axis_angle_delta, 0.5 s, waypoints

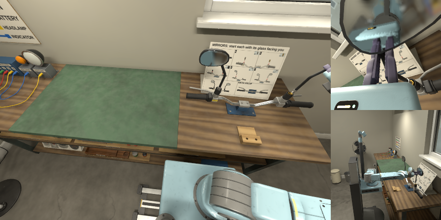R 529 -410 310, 100 2 0, 2 -86 -51, 10. Base. Camera 12 193 646, 58 7 -81, 12 -99 0

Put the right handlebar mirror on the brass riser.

position: 0.1 0.1 -0.3; rotation: 0.13 -0.66 0.74 0.7; gripper: 0.0
base: 0.0 0.0 0.0
